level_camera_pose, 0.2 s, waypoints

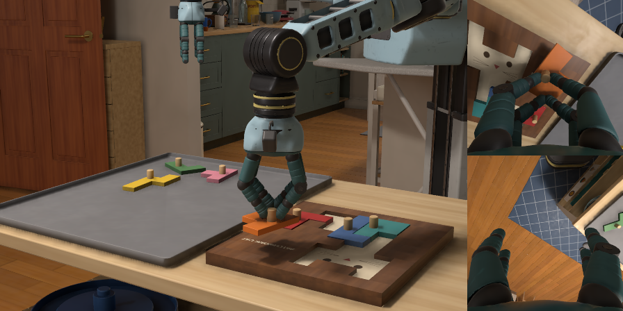R -107 159 1799, -1 100 1, 11 1 -99, 112, tips 19 -66 131, 19 66 131, -19 66 131, -19 -66 131. L 55 303 977, 0 100 0, -99 0 14, 7, tips 19 12 130, 19 -11 131, -19 -4 128, -19 5 128. Base. Camera 1188, 0 23 97, 100 1 0
R473540700499600501511501401112t500500500i500500500m500500500r500500500 L514576494500600500401500514007t500500500i500500500m500500500r500500500 B500500500

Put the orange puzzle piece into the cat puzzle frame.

L517576493501600500401501512000t500478488i500534477m500526481r500474482
